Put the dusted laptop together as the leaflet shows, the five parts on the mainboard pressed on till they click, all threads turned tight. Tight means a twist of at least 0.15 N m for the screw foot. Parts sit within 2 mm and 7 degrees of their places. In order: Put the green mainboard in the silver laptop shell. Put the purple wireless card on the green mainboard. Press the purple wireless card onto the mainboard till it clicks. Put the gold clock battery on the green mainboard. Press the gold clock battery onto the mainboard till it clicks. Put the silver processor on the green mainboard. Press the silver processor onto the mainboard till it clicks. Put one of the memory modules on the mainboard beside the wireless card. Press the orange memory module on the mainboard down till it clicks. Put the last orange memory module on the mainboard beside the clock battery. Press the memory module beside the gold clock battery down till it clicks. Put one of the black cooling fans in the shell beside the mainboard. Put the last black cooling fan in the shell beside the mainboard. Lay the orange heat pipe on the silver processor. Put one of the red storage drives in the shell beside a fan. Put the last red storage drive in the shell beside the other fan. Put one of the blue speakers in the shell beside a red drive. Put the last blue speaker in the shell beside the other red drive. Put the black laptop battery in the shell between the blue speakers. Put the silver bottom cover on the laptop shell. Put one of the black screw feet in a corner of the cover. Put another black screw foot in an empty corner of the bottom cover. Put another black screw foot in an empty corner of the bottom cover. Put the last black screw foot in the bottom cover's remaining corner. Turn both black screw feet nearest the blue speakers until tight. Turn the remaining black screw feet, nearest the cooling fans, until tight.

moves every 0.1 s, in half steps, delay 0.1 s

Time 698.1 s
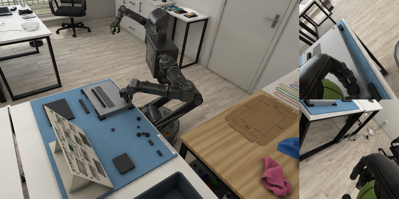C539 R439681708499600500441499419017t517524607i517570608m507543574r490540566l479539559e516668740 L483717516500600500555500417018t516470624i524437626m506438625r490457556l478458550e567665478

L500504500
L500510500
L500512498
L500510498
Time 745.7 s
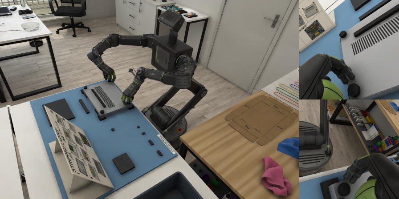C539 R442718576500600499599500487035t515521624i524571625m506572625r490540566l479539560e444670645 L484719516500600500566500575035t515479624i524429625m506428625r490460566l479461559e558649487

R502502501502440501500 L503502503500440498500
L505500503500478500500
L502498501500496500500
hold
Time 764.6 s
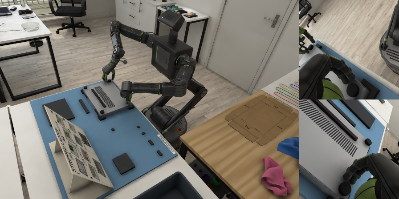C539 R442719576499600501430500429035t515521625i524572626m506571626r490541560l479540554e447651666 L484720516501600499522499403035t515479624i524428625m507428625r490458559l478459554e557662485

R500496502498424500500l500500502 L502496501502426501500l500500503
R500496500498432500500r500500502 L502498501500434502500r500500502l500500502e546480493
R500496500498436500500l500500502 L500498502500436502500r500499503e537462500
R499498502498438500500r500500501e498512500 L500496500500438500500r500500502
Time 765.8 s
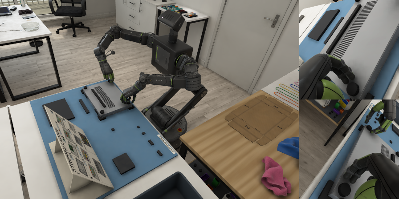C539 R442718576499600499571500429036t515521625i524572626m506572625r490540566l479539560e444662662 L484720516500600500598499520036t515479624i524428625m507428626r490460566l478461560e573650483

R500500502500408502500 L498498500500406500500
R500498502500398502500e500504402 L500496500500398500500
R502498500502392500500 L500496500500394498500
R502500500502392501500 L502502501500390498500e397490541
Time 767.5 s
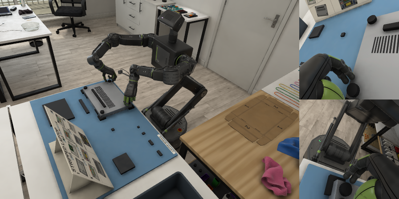C539 R442719576499600500594501533036t515521625i524572626m506572625r490540566l479539560e446663633 L484720516500600500524500597036t515479624i524428625m507428626r490460566l478461560e546649493

R502498500498502499500
Ri500494500m500495500 L503496503500502500500m500506500
R502498500500502498500t500505500i500494500m500494500 L503496503500504500500t500496500i500505500m500506500
R502498500500504500500t500505500i500494500m500495500 L500498502500504500500m500506500
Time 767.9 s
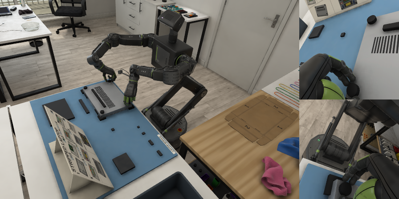C539 R443719576500600499595501532025t515527625i524567626m506567626r490540566l479539560e446663633 L484720516500600500525500597026t515474624i524433625m507434626r490460566l478461560e546649493

Rt500505500i500493500m500494500 L500498500500504500500t499497500i500505500m500506499
R500498502500504500500t500502499i499497499m500499499 L502498500500504500500t499499500i499505500m500500499
R500498502500504500500t500507498i499495498m500497498r500500499l500500499 L502498501t500501500i499505500
R500498502500510500500t501512496i498493497m500495497r500500497l500500497 L500498502500510500500t500495499i499501499m499504499r500500499
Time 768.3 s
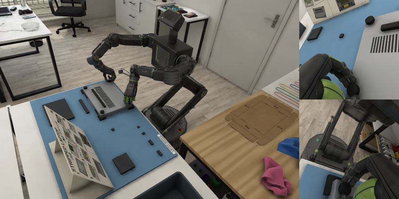C539 R443719576500600499595500530020t515529625i525563627m506563626r490540566l479539560e445664634 L484720516500600500528500596021t515473624i524437626m507437626r490460566l478461560e546649493

R500498502500546500500t501514496m500494498l501500497 L500498502500548500500t501491498i499503499m499507499r500500497l501499498
R502498501500586500500m500494498r500500497e488498573 L502500501500586502500t501490498i499504498m500507498l501499497e576502466
R502498501498604500500t502512497i498492498r500500497l501501497 L502498501500604502500t500491498r500500497
R502498500498606500500t503512497 L503498503500606500500t499490498i500504499r500500497l501500497e592510470
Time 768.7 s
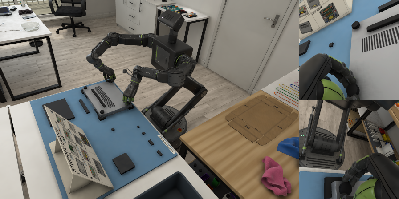C539 R442719576499600499599500487018t513530624i524563626m506563625r490540562l479539557e444663648 L484720516500600500566500575018t516471624i523438625m506438626r490460564l479460557e560649487

R500498500500598498500t503510497i499494498m500495498r500500497 L502498501500598500500t499489497i499505498m500507497r500500497
R500498500500590498500t503509498i499495499m500497499r500500497l500500498e506484579 L502498501502590501500t499488497i499506498r500500497l500500498e561498490
R500498500498582500500l500500498 L502500501502582501500m499509497r500500497l500500498
R500498500498572500500r500501498l500500498 L502498501500572502500l500500498
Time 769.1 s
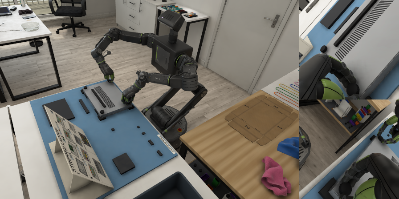C539 R442719576500600500572500430018t514530624i524562626m506563625r491540560l479540554e444662661 L484720516501600500598499521018t516471624i524438625m507438626r490460561l479460555e572650484

R500498500498566499500i499495498r499501498l500501498 L502498501500564500500r500499497l500499498
R500498500500564500500e513458528 L502498500500562500500
R500498500500562500500 L502498500500560500500e502540491
R500498500500560500500r500502499l500501499 L502500500500560500500t499492498i500504499m500506497r500499499l500499498
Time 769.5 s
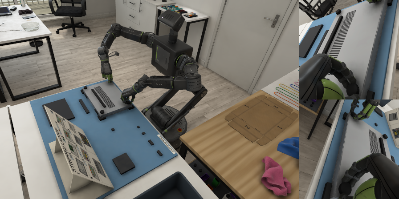C539 R442719576499600499528500404018t515530624i524563626m506563625r490541557l479541552e447656671 L484720516500600500596500471018t516471624i524438625m506438626r490459558l478460553e575651483

R500498500500558500500 L502498500502560500500
R502498501500558500500t502510497i498494498m500496498e507478503 L502498500500560502500t499490497i499505499m500507497
R502498501500560498500t502511497i498493498e501506504 L502498500500560502500t499489497m500508497r499499499
R502498500500562498500t503511497e494526501 L502498501500562500500t498492498i499504499m500507498
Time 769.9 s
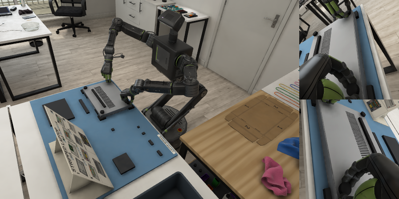C539 R442719576498600500485499401018t515530624i524563625m506563625r490543556l478542551e449648673 L484720516500600500574500433018t516471624i524438625m506438625r490458557l478459551e573660482

R502498500500564500500m499495498 L500498502500564500500
R500498500500574500500t503512496i499493498 L500498500498574500500e442510514
R500498500500586500500 L502498500498586500500r500499500
R500498500500598500500 L502498500500596500500
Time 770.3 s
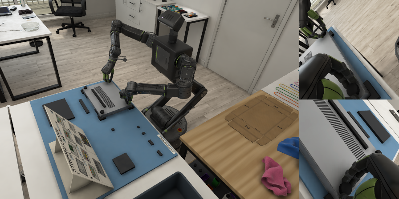C539 R442719576499600499440499420018t515530624i524562625m506563625r490543556l478542551e448651670 L484720516500600500534500406018t515471624i524438625m506438626r490458556l478459551e562664484

R500498500500604500500t503512497 L502500500500602500500e410504537
R500498500500608500500 L502500500500606500500
R500498500502608500500e500498393 L502498500498606500500t499490497m500507497
R500498500502580500500 L502498500498580500500t500489497i499505499
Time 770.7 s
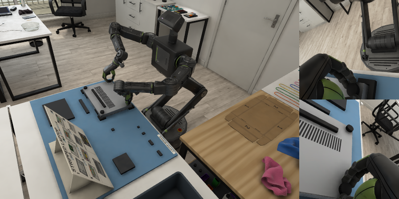C539 R442719576499600498402499483018t515529624i524562625m506562625r490543556l478542551e446650652 L484720516500600501460501408018t515471624i524438625m506438626r490457556l478459551e544665491

R500498500502538500500 L500498500498538500500t500488496m500508496
L502498501i499506498
R500498502500502500500
Rt504511497i499495498m501497499
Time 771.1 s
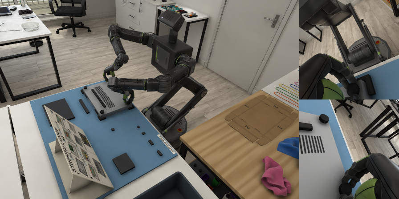C539 R442719576499600499402500519018t514529624i524562625m505562625r490543556l478542551e446651642 L484720516500600501430500428018t515471624i524438625m506439625r490457556l478458551e537665496

Rt504512497 Lt499490498i499504499m500507497
Rt504513496i499494498 Lt499492498i499503499m501506497
Rm500496499
hold
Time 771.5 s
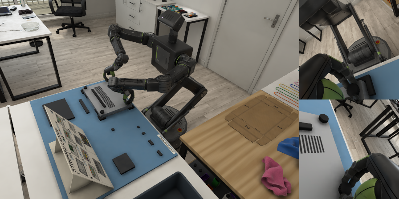C539 R442719576499600499402500519018t515529624i524562625m507562625r490543556l478542551e446651642 L484720516500600500431500428018t515471624i524438625m506439625r490457556l478458551e537665496

Rt503513497
hold
Lt500489497i499504499m499508497
Lt500488497i499505499
Rt502509498i499495499m500497499 Lt500491498i499503499m500506498
R500496500500498500500t501503500i500499500m500499500 L502496500500498500500t500498500i500501500m500502500
R500496500500486500500t500499500i500501500m500501500 L502494501500486500500t500502500i500499500m501499500
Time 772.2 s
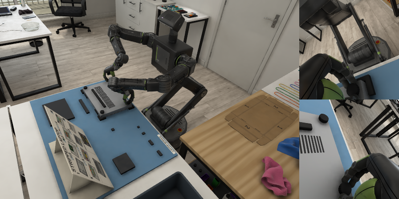C539 R442719576499600499402500519018t515529624i525562625m506562625r490543556l478542551e446651642 L484720516500600500431500428018t514471624i523438625m506438625r490457556l478459551e537665496

R500494500500448500500t500497500i500504500m500504500 L502494501500448500500t500504500i500496500m500497500
R502494500498412500500t500495500i500506500m500507500e497496583 L502494500500412500500t500505500i500494500m500494499e563498463
R502496501498394500500t500493499i500508500m500509500r500498503l500499501 L502494500500394500500t501506500i500491500m500490499r500500503l500501501
R503498503500392500500i499506500m500506500r500498506l500498505 L502496501500392500500t501504500i500494500m500492499r500502506l501502505e589496459
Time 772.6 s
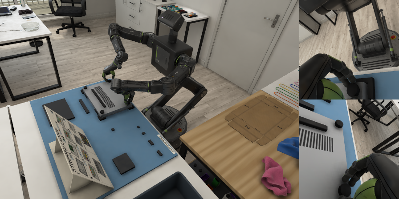C539 R442718575499600499401499484026t515525625i525566625m506566625r490543556l478542551e445650652 L484720516500600500460500408026t514475624i524434625m507434626r490457556l478458551e544665491

R502498501500400500500t500498500r500499505l500499504 L503498503502400500500t501502500m500496500r500501504l500501504
R502498501498408500500r500500503l501499506e513498565 L500496502500410502500r500502505l501501506e581488477
R502498501498418500500r500500502 L500498500500420502500r500502503
R502496501498428500500t500501500r500500502l501499504 L502498501500428502500m500501500r500502503l501501504
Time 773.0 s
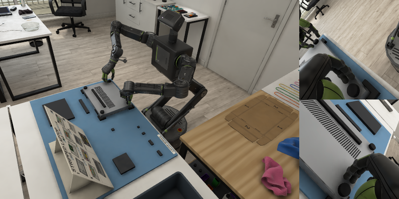C539 R442719576499600500439499421036t515521624i524571625m506572625r490541561l478540555e447651670 L484719516500600500533500406036t515479624i524428625m507427625r490458561l478460555e562663484

R500498500498434500500r500500502l500500502 L502498501500434500500r500500502l500500502e544478494
R498498500498436500500r500500502 L500498502502436500500r500500502e533464499
R500500500500436500500r500500502l500500501e497508495 L500498502500436500500
R500498500500436500500 L502498501500436500500e520456506
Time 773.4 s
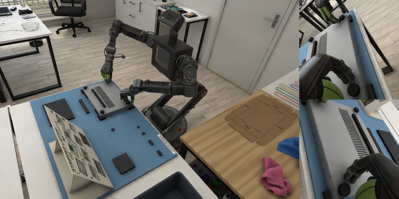C539 R442718576499600500485500401035t515521624i524572625m506572625r490541564l479539559e448652674 L484719516500600500575500434036t515479624i524428625m507428625r490460565l478461559e572658482

R502498501500436500500 L502498501500436500500
R502498501498436500500r500499501 L500496502500438500500e503474505
R502500501498436500500 L501498504500438500500e503508497
R502498500499436502500 L502498500500438500500
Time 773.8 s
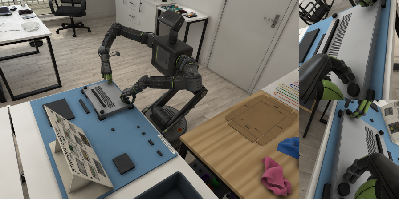C539 R442718576500600499532500405035t515521624i524572625m506572625r490541565l479539560e446658671 L484720516501600500597499475036t515479624i524428625m507428625r490460566l478461559e575650483

R504498499500434502500 L501498498500432500500
R502498501500424502500e488516433 L500496500500422500500
R500498502500412500500 L499496502500412500500
R500498500500402500500e497510406 L499498502500402500500
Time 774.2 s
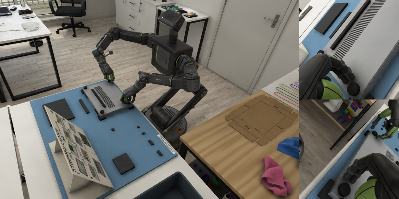C539 R442718576499600499580500440035t515521624i524572625m506572625r490540566l479539560e444663656 L484719516501600500594499534036t515479624i524428625m507428625r490460566l478461559e568651484

R502500500500396502500 L500500500500394500500
R502500501500392502500e511496399 L500500500498392500500
R502502501500396502500 L502502501500396498500e403502541
R502498501500432502500 L503500503500432498500
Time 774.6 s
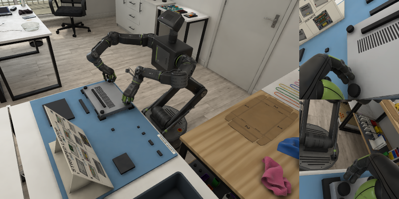C539 R442719576500600498600500504035t515521624i524572625m506572625r490540566l479539560e444664640 L484720516500600500552500585036t515479624i524428625m507428625r490460566l478461559e554650489

R500498502500474502500 L502496501500474500500
L502500501500494498500
L502498501
hold
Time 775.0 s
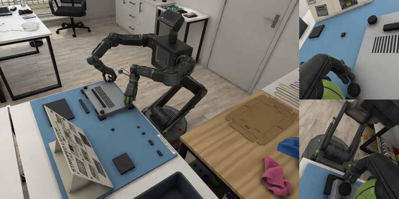C539 R443719576501600498594500534035t515521624i524572625m506572625r490540566l479539560e446663633 L484720516500600500524500597036t515479624i524428625m507428625r490460566l478461559e546650492

hold
hold
R502496500
hold
hold
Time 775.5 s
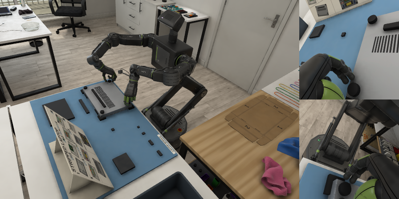C539 R443719576500600498594500533035t515521624i524572625m506572625r490540566l479539560e446663633 L484720516501600500524500597036t515479624i524428625m507428625r490460566l478461559e546650492

R502498501
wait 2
R502500501502502500500t500505500i500495500m500495500 L500500502500502502500t500495500i500505500m500505500
R501500504 L500502500500504502500
R500500502500502502500t500505500i500495500m500495500 L500500500500504500500t500495500i500505500
R502498501500504502500t500505500i500495500m500495500 L500498502500504500500t500496500i500505500m500505500
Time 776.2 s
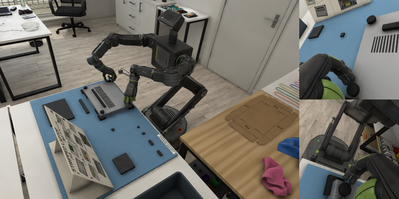C539 R443719576500600499595500532027t515526624i524567625m506568625r490540566l479539560e446663633 L484720516500600500526500597028t515475624i524432625m507432625r490460566l478461559e546651492

R502498501500504500500i500495500m500495500 L500498502500504500500t500496500i500505500
R500498502500504500500t500504500i500495500m500495500 Lt500496500i500505500m500505500
Rt500499500i500499500m500495500 L502498500500504500500t500495500i500505500m499500500
R502498501500510500500t500504499i500498499m500498499 L502498501500512500500t500497499i500501499m500501499
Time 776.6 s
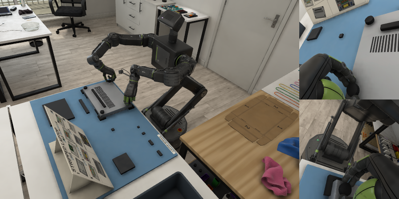C539 R443719576500600499595501530021t515528625i524564626m506564626r490540566l479539560e446663634 L484720516500600500528500596021t515472625i524437626m507436625r490460566l478461559e547651492

R500498502500546500500t501509497i499496498m500497498r500501498l500500498 L500500502500546500500t500492498i499503499m500503499r500500499l501500499
R500500500500586500500t501515496i499493498m499495497r500500497l501500497 L500500502500584500500t500489497i499505498m500506498r500500497l501500497e571500469
R500498502498604500500t502512497i499494499r500500497 L502500501500604502500t500491498m500505499
R502498501498606500500t502512497i499493498r500500497l501501497 L504500501500606502500t500490497m500504498r500500497e598510469
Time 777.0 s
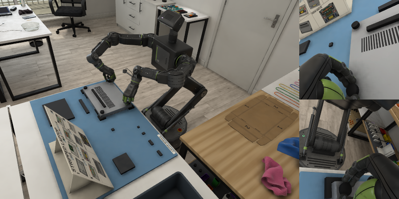C539 R442719576499600500599501487019t514530624i524563625m506563625r490540564l479539558e444664647 L484720517501600500566499575019t516471624i524437625m506436625r490460564l479461558e560651486

R502498500498600500500t503512497m500494498r500500497 L504498499500600502500t500489497m500505498r500500497l501499498
R500498500498592500500r500500497l500500498e507484581 L502500500500592500500t500488497i499506499l501499498e561496490
R500498502498582499500r500500497l500500498 L502500500500582500500i499506498r500500497l500500498
R500498502498572499500 L502500500500572502500t499489497r500499497l500500498
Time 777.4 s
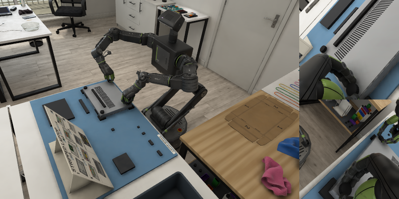C539 R442719576499600500566501425018t515530624i524563625m506563625r490540561l479540555e445661665 L484720517501600500599499513019t516470624i524437625m507436625r490460561l479460555e574651483

R500498500500566500500r500501497l500501498 L502500500500566502500l500500498
R502498500500562500500e513460528 L502498500500562500500e503506497
R500498502500562500500 L500498498500560500500r500499498l500499498e493512497
R500498502500560500500r499501499l500501498 L500500498500560502500
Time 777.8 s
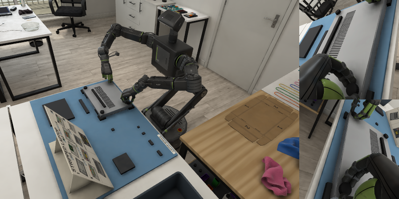C539 R442719576499600500523500403018t515530624i524563625m506563625r490541558l479541553e447653672 L484720516500600500594499466019t516470624i524437625m507436625r490459558l479460553e575653483

R500498502500560500500 L500498500500562502500
R502498501500560500500e507478503 L500498500500562500500t498489497r500499499l500499499
R502498501500560498500i498493498r500501499e501508504 L500498500500562500500e467524501
R502498501500562498500e494528501 L500498500500562500500
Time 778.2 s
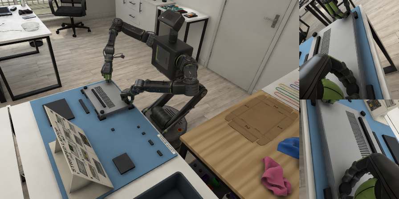C539 R442719576498600500484500401018t515530624i524563625m506563625r490542557l478541551e449648673 L484720516500600500573500432019t517470624i524437625m507436625r490458557l478459551e572658482

R502498501500566500500 L500498500500564500500
R500498502500576500500 L500498500500574500500
R500498500500588500500 L500498500500588500500e427514521
R500498500502598500500 L500498502498598500500
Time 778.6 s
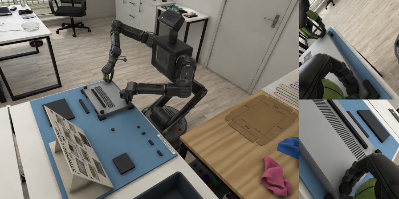C539 R442719576499600499439499421018t515530624i524564625m506563625r490542556l478542551e447652670 L484720516500600500532500405019t516470624i524437625m507436625r490458556l478458551e562663484

R500498502502606500500 L500500502498604500500t497489497r499499500e406508538
R500498502500608502500 L500500502500608498500
R500498502500608502500t506512497r500501499 L500500502500608498500e413496551
R500498500500578500500 L500500502500576498500
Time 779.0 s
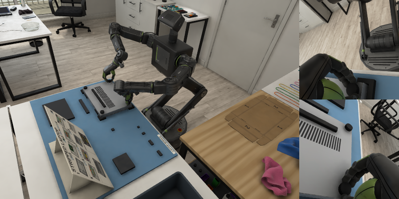C539 R442719576499600499400499494018t512530624i524563625m506562625r490542556l478542551e445651646 L484720516499600501450500413018t516470624i524437625m507436625r490457556l478458551e540664494

R502498500500534500500 L501498504500534498500
hold
Rt508512497
Rt507511497i499495499 Lt496491497i499506499
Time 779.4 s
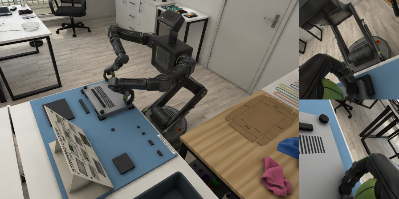C539 R442719576499600499402499519018t512530624i524562625m506562625r490543556l478542551e446652642 L484720516499600501431500428019t516470624i524437625m507436625r490457556l478458551e537663496

R500498502t503505499i499498499m500498499 Lt498496499i500503499m500502499
R500496502500496500500t500499500i500501500m500501500 L501498504500496500500t500501500i500499500m500499500
R500494502500466500500t499497500i500502500m500502500 L500496502498466500500t500502500i500497500m500497500
R500494502500426500500t500496500i500504500m500504500e497492568 L500494502500424500500t500504500i500495500m500495500
R500494502500400500500t501493500i500508500m500509500r500499502l500499501 L502494501500400500500t499507500i500492500m500493500r500502502l500501501
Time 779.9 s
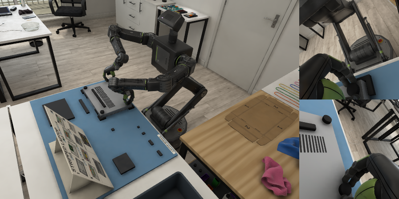C539 R442719576499600499400499508021t512528624i524564625m506564625r490543556l478542551e445651645 L484720516499600500438500421022t517472624i524435625m507435625r490457556l478458551e539664495

R502496501500394500500t502493500r500498506l500498505 L504496501500394500500t499506500i500494500r500501504l501502505e588494457
R502498501500398500500t502496500m500505500r500499505l500499504 L502498501502398500500m500497500r501503505l500501504
R502498501500402500500t502499500m500501500r500499503l501498504e512502577 L502496500502404500500r500501506l501502504
R500498502498410499500t501501500r500498504l501499504e514492552 L502498500500410500500l501502503
